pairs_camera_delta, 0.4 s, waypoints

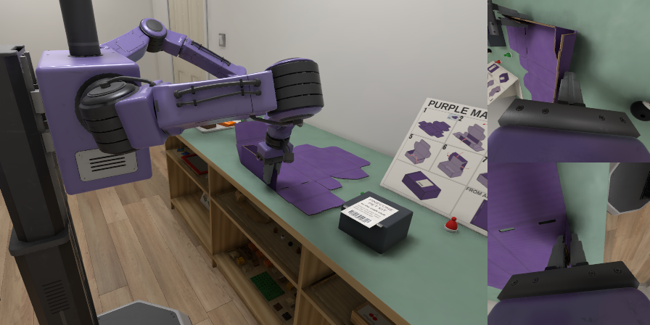R 82 47 967, -9 83 56, -89 18 -42, 13. L 27 -129 1176, 26 96 -14, -39 23 89, 0. Base. Camera 1274, 1 -91 -42

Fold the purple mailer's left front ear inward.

R: position x=+0 y=+0 z=+0 rotation rx=-0.5 ry=-0.4 rz=-0.3 grip=-4 | L: position x=+12 y=-26 z=+51 rotation rx=+13.6 ry=-2.3 rz=+1.6
